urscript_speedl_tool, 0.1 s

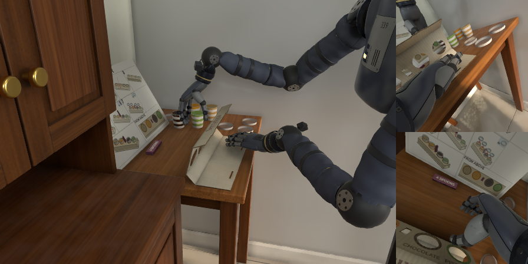R -15 414 1061, 20 93 -30, -91 29 29, 65, tips 15 7 125, 21 86 125, 4 87 126, -12 87 122, -28 89 109. L 183 522 973, -8 93 37, 63 33 -70, 30, tips 56 -104 74, 26 -143 97, 5 -154 101, -18 -145 97, -40 -122 86. Base. Camera 1302, 0 40 92, 100 1 0

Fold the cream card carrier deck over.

speedl(in_tool([0.000, 0.000, 0.000, 0.00, 0.00, 0.00]), a=5) # right
rq_move(83) # right
set_thumb([0.000, 0.000, 0.000]) # right
set_index([0.000, 0.000, 0.000]) # right
set_middle([0.000, 0.000, 0.000]) # right
set_ring([0.000, 0.000, 0.000]) # right
set_little([0.000, 0.000, 0.000]) # right
speedl(in_tool([0.102, 0.112, -0.025, 0.01, -0.55, -0.32]), a=5) # left
rq_move(177) # left
set_thumb([0.000, 0.000, 0.000]) # left
set_index([0.010, -0.001, -0.001]) # left
set_middle([0.000, 0.000, 0.000]) # left
set_ring([0.000, 0.000, 0.000]) # left
set_little([0.000, 0.000, 0.000]) # left
set_base([0.000, 0.000, 0.00])
